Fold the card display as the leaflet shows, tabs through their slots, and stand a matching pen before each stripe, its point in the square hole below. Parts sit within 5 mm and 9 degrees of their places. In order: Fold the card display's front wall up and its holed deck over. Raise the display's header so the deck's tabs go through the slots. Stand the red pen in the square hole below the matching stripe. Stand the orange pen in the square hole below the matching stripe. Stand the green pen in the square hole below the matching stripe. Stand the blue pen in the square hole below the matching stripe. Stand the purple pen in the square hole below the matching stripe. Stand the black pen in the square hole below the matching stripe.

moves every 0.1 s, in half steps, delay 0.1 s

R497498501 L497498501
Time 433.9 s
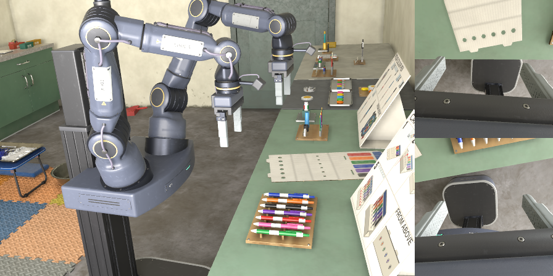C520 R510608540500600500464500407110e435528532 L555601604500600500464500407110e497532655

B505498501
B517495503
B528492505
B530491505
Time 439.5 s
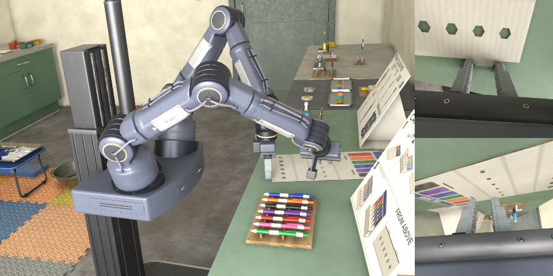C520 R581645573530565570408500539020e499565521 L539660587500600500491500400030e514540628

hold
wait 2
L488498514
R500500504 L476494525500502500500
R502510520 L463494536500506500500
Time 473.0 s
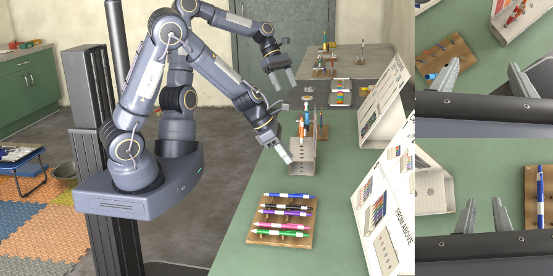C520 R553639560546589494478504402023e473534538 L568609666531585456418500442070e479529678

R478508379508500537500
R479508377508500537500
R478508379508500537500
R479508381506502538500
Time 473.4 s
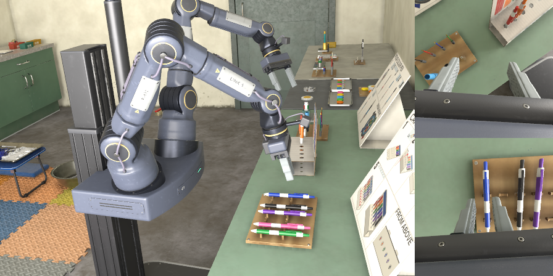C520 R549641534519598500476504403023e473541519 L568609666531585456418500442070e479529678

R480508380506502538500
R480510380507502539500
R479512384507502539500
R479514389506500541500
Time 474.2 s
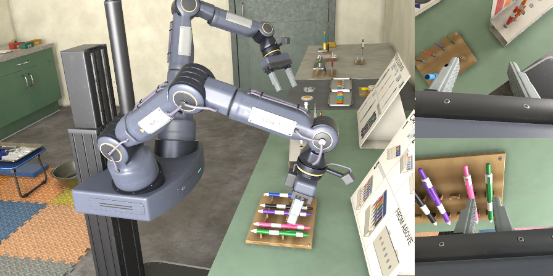C520 R542646492469595510473501404023e489564506 L568609666531585457418500442070e479529678

R498498499
hold
hold
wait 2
R499498502
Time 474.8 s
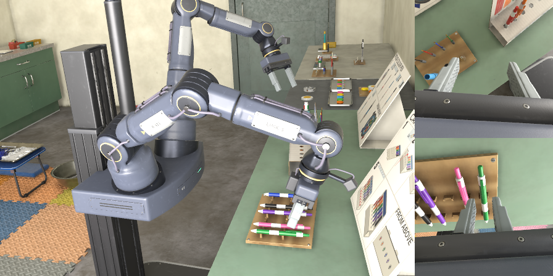C520 R541647491467594510473501404023e490566506 L568609666531585457418500442070e479529678

hold
hold
hold
R497518501
R497536501
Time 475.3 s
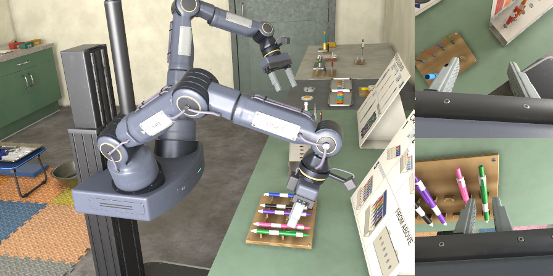C520 R542647491467594510473501404023e490566506 L568609666531585457418500442070e479529678

R497544501499500502500e508524491
R498540499498500499484
R498524499
R497508501500500500500
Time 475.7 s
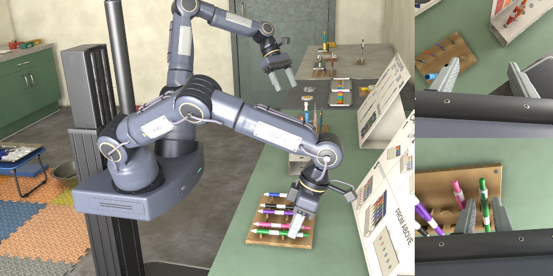C520 R541655491467594509473500404023e491569504 L568609666531585457418500442070e479529678

R497498501
hold
hold
R499494502
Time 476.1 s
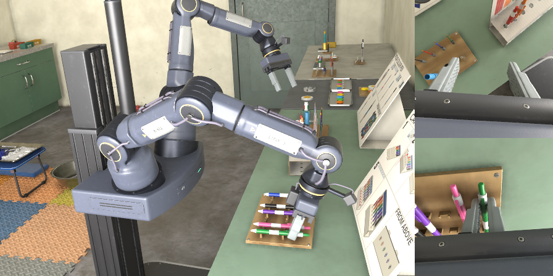C520 R541657491467594509473500404010e491570504 L568609666531585457418500442070e479529678

R500472504499500497497
R505446515499500490500
R515432546495498476500
R527432581493498464500
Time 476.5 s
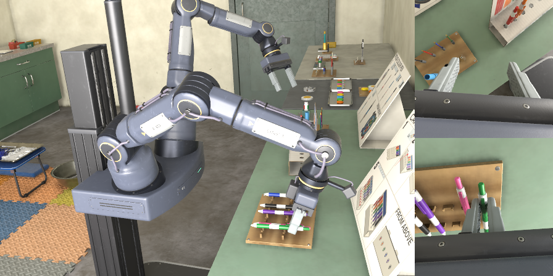C520 R542651493470595509473500404009e489566505 L568609666530585457418500442070e479529678

R533436602492498458500
R534444610493498457500
R535450615493498457500
R533452619492498458500
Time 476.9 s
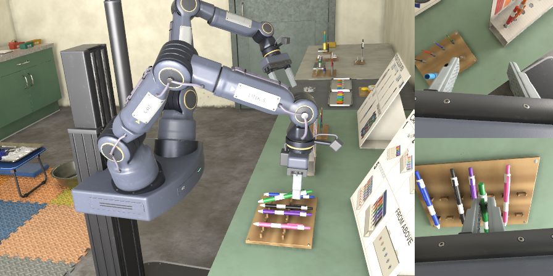C520 R549638512498600503475502403009e478548513 L568609666530585457418500442070e479529678

R531458617494498459500
R530460619492498458500
R527462617492498458500
R525464621492498458500e488472565
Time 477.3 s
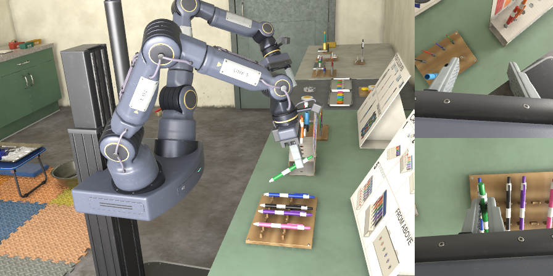C520 R557628541533594495477503403009e470535528 L568609666530585457418500442070e479529678

R524468622492498458500
R523472620491498460500
R523474624491500460500
R522476626492500458500
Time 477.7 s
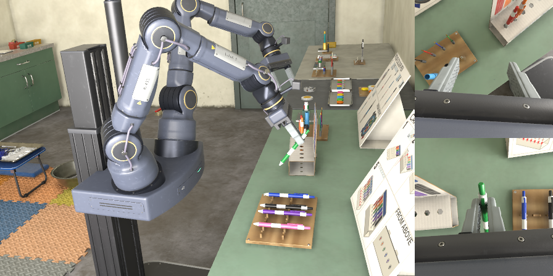C520 R562622564557582491480503402009e469531541 L568609666530585457418500442070e479529678

R520482625490500457500e495506636
R520486625490500457500
R523490624491498456500
R522494617491498456500
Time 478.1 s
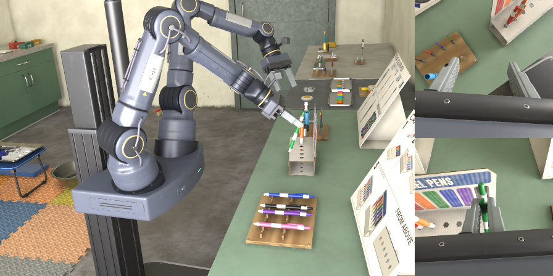C520 R568618595581557485481501402009e469535578 L568609666530585457418500442070e479529678

R519500594492500463500
R517506563494500474500
R510504531496500486500
R501500510500500496500
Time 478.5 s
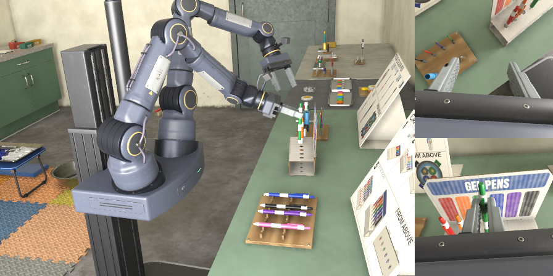C520 R573619613592535483482499402009e471544594 L568609666531585456418500442070e479529678

hold
hold
hold
hold
R498498496
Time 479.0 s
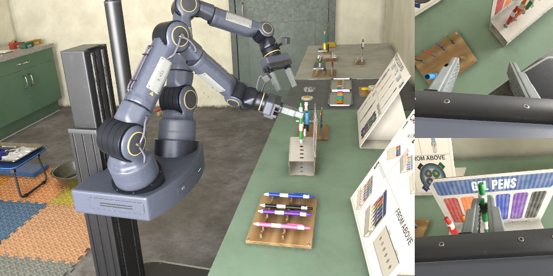C520 R573619614592535483482500402009e471544594 L568609666530585456418500442070e479529678

R497498494
hold
hold
hold
R497512501
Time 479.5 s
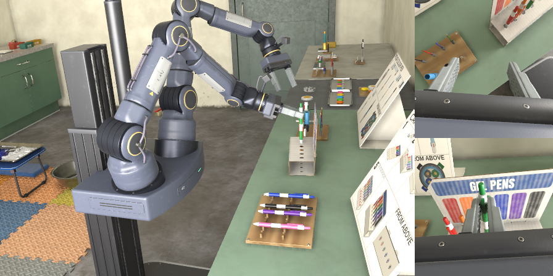C520 R573619613592535483482500402009e471544594 L568609666530585456418500442070e479529678

R497526501
R497536501
R497540498
R497544498
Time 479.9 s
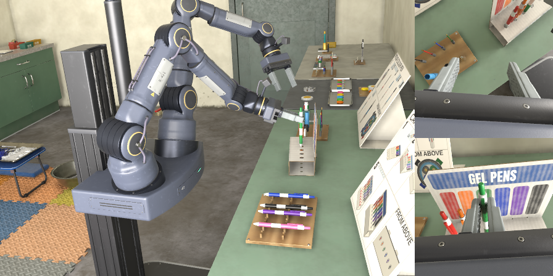C520 R573624614592535483481500402009e473546596 L568609666530585456418500442070e479529678

R497544498
R497534501
R498524499500500500514
R498512499
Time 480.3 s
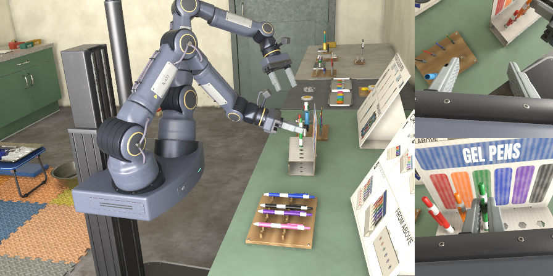C520 R573633613592535483481500402009e476551599 L568609666530585456418500442070e479529678

hold
hold
hold
hold
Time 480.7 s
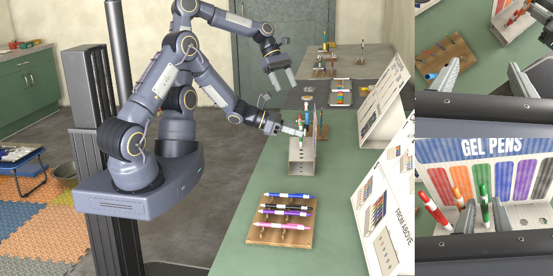C520 R573635614592535483481500402023e477552600 L568609666530585456418500442070e479529678

hold
hold
R494498499
R470498499501500503500
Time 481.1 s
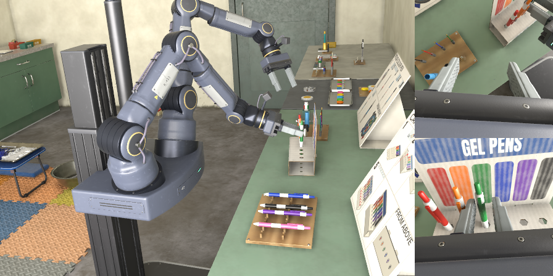C520 R573635613592535483481500402023e476552600 L568609666530585456418500442070e479529678

R446498497502500508500
R445502471508500523500
R460508438511502541500
R475512412512502551500
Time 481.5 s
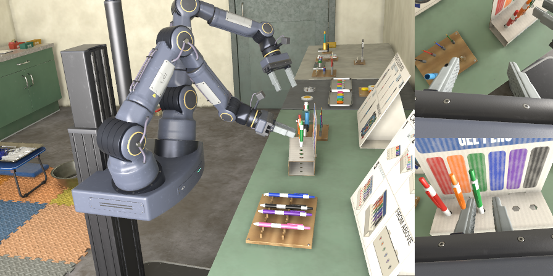C520 R563635609587546484481501402023e473543591 L568609666531585456418500442070e479529678

R480512403515500555500
R484512400516502553500
R488510405515502550500
R489510399511502553500
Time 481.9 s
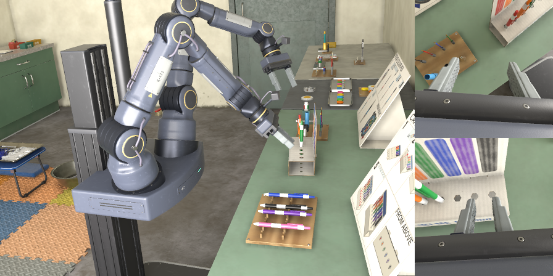C520 R560638589563577489479504402023e478536562 L568609666530585456418500442070e479529678

R488508394512502555500
R488510394514500556500
R488512394514500556500
R488514394513502558500
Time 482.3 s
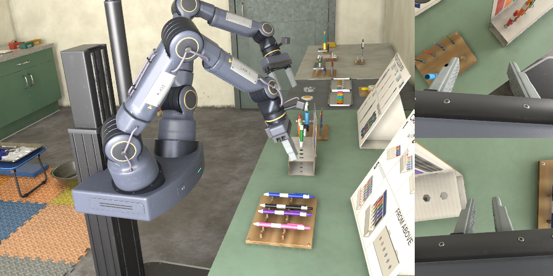C520 R558640567527596497476504403023e485543533 L568609666531585456418500442070e479529678

R488512401511502557500
R491516404512502555500
R492518414509502552500
R490520437507502543500
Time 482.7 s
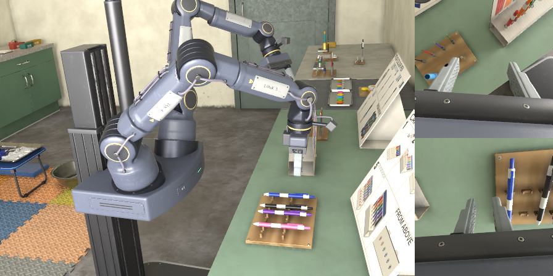C520 R556643546486599507473503404023e495558524 L568609666531585456418500442070e479529678

R491520464504502530500
R492514482502500517500
hold
hold
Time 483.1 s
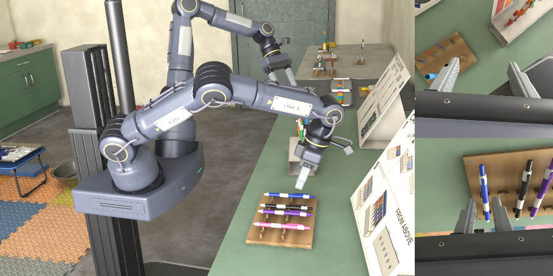C520 R555647539467594510472500404023e500566523 L568609666531585456418500442070e479529678

hold
hold
hold
R499518497
R499536497
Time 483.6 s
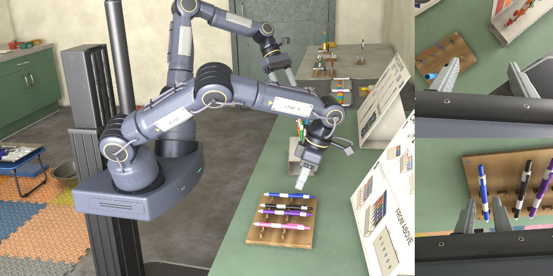C520 R555647539467594510472500404023e500566523 L568609666530585456418500442070e479529678

R499546497
R498540499500500500484e511526493
R497524501
hold
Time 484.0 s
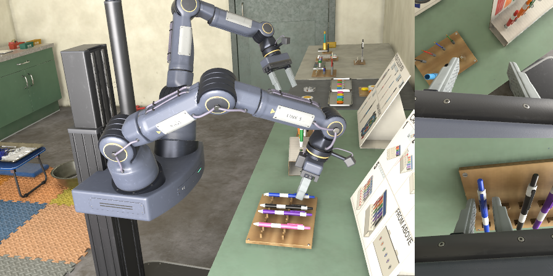C520 R555656539467594510472500404023e503571522 L568609666530585456418500442070e479529678

R498498499
hold
hold
R497494501500500500497
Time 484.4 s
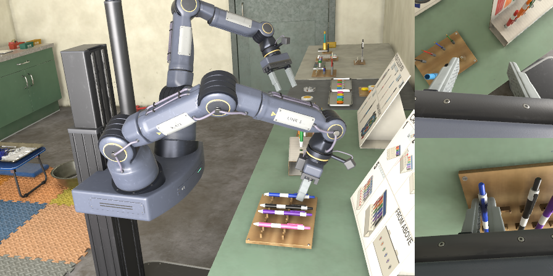C520 R555656539467594509472500404010e503571522 L568609666530585456418500442070e479529678

R498472503500500496500
R502446508499500490500
R510428527494498474500
R518428549492498458500
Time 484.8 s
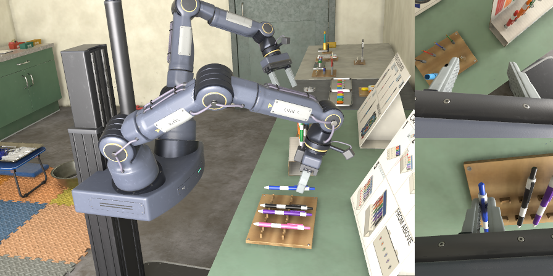C520 R556649540472596509472501404009e500567522 L568609666530585456418500442070e479529678

R524428567491498448500
R527436573490498446500
R526438582489496443500
R521442584488496445500
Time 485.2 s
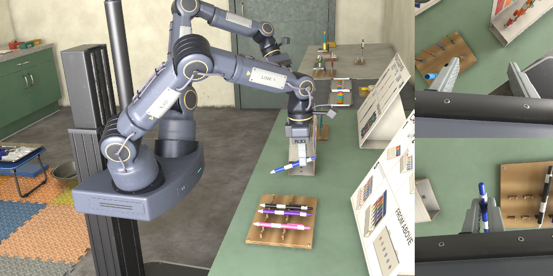C520 R562633557515599499475503403009e486545530 L568609666530585456418500442070e479529678

R517448586488498445500
R516452588489498443500e458454568
R513458589487498442500e463462585
R512464588486498444500
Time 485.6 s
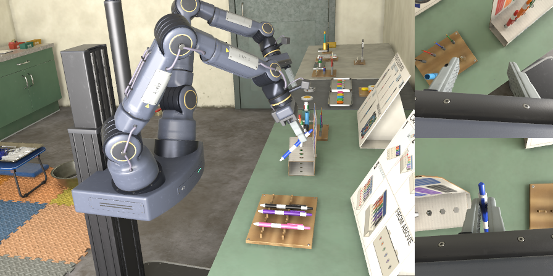C520 R566623576554583491479503402009e476535545 L568609666530585456418500442070e479529678

R509472588487498446500
R509478588487500446500
R510484587487500446500e486516628
R510490582488500449500
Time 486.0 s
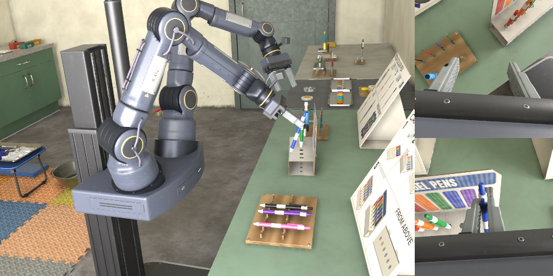C520 R568619593579559485481501402009e472533565 L568609666530585456418500442070e479529678

R511496564492500458500
R512502544495498469500
R507502520497498485500
R500500507499500495500
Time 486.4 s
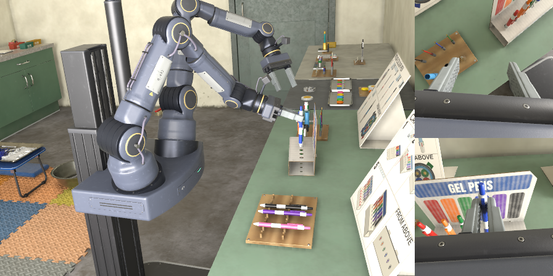C520 R571619605592535483482500402009e473541586 L568609666530585456418500442070e479529678

hold
hold
R497512498
R497526498
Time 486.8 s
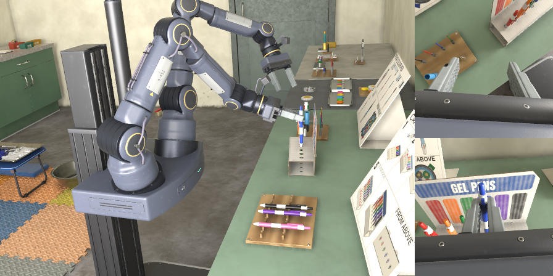C520 R571620605592534482481500402009e474541587 L568609666531585456418500442070e479529678

R497536498
R497542498
R497544498
R497542498
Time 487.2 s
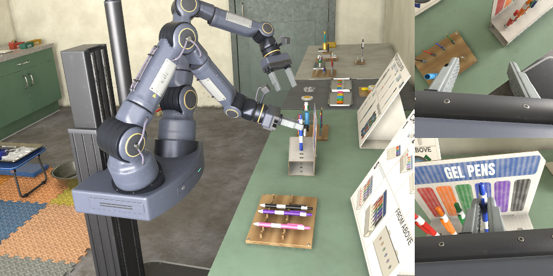C520 R571629605592534482481500402009e478546590 L568609666530585456418500442070e479529678

R497534501
R498522499501498498514
R497512498
R497502498500500500500
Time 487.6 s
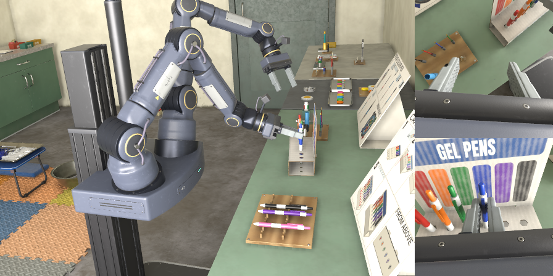C520 R571635605593534483482500402009e480549592 L568609666530585456418500442070e479529678

R498498499
hold
hold
hold
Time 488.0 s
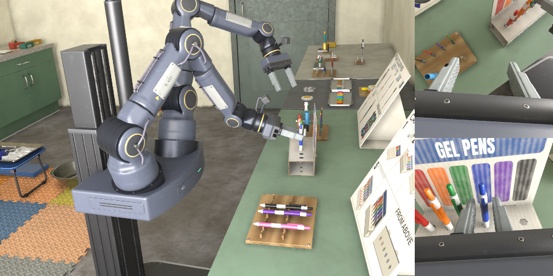C520 R571635605592534483482500402023e480549592 L568609666530585456418500442070e479529678

hold
R470498499501500503500
R445498496502500508500e471474495
R444500465508500523500e473454459
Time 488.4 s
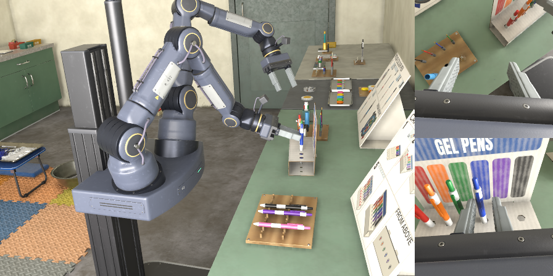C520 R567635605592536483482500402023e479548592 L568609666530585456418500442070e479529678

R459508428511500541500e484444417
R469512394514502552500e486442388
R473514387513502554500
R477510392513502549500
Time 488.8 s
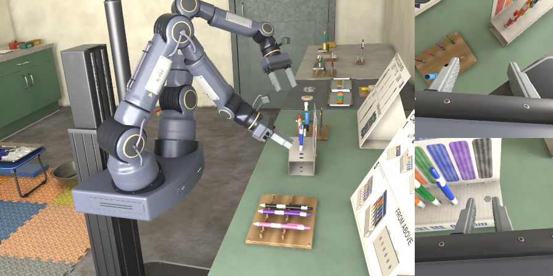C520 R558637585573567487480502402023e474535570 L568609666530585456418500442070e479529678

R484506408511500541500e504486382
R488506410509500540500e515502363
R485508401508502542500e517516355
R483508398509502544500
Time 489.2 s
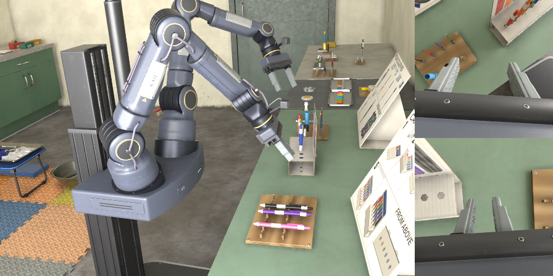C520 R555639565550587492478504403023e475535543 L568609666530585456418500442070e479529678

R483510393511500548500
R483512382513500554500
R482512376512502555500
R480512375511502557500
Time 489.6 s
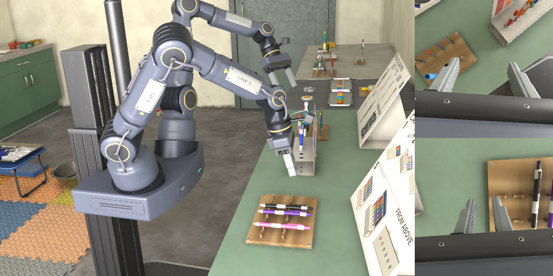C520 R552641544519598499475504403023e477541525 L568609666531585456418500442070e479529678

R481514385512502555500
R483518393510502554500
R486520416506500545500
R488522445504500533500
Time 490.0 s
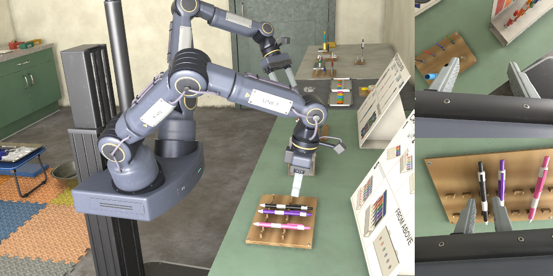C520 R549644520479597508473502404023e487555514 L568609666531585457418500442070e479529678

R491514472502502520500
R495506488
R498500496499500502500
hold
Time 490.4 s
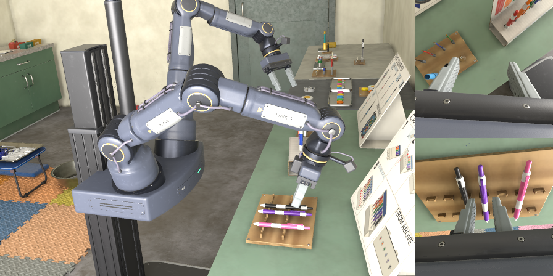C520 R548647515467594510472500404023e494565513 L568609666531585457418500442070e479529678

hold
R500510500
R500528500
R498540499
R497542501500500500484
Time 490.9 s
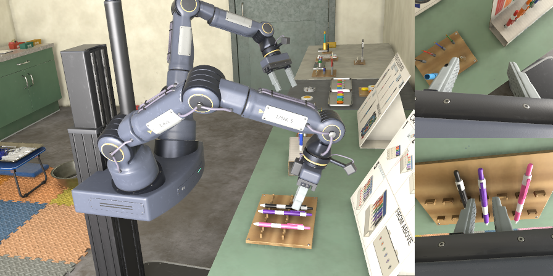C520 R548651515467594510472500404023e495567513 L568609666530585456418500442070e479529678

R497530501
R497514501
hold
hold
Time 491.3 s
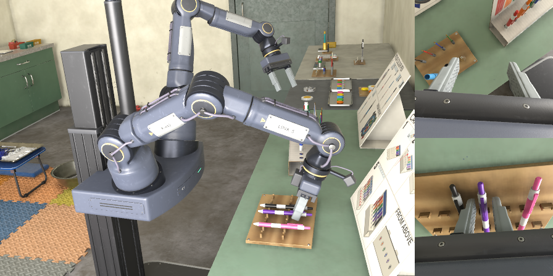C520 R548657515467594510472500404021e496569512 L568609666530585456418500442070e479529678

hold
hold
R501480503499500497497
R502454508499500495500e484474500
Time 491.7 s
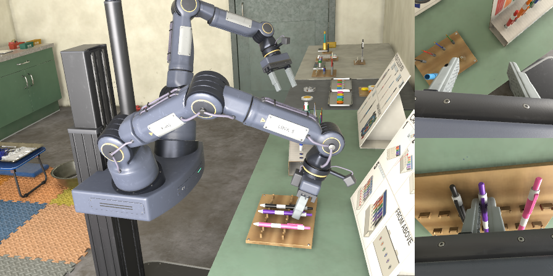C520 R548656515467594510472500404010e496569512 L568609666530585457418500442070e479529678

R509436528497500482500e467448504
R518430552493498464500e451424513
R528430576490496453500
R531432590489498447500
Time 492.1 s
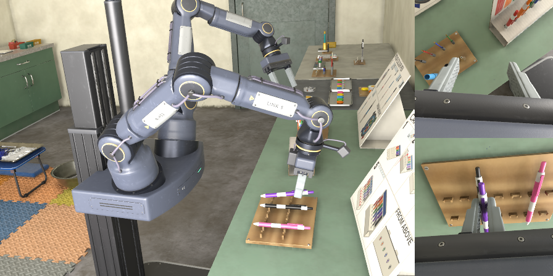C520 R552643523486599505473501404009e489558514 L568609666530585456418500442070e479529678

R532438600490498446500
R529440605491496444500
R527446606489496443500
R524452606488498445500
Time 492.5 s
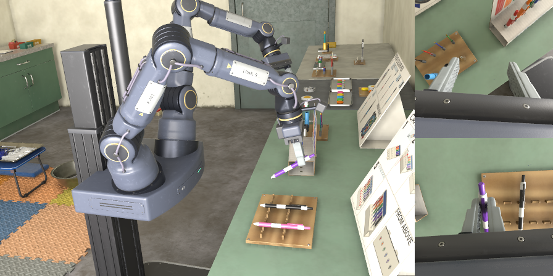C520 R559630545526596497477503403009e477541523 L568609666530585456418500442070e479529678

R521458607488498445500
R520462606488498445500e479468596
R515470601488500449500e487478606
R514476600490500450500
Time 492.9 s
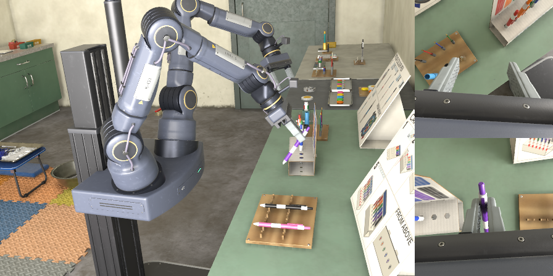C520 R564621571566574488480502402009e470531547 L568609666530585457418500442070e479529678

R514480596489498452500
R513486598488498449500
R515492590489500452500
R515498571493500461500
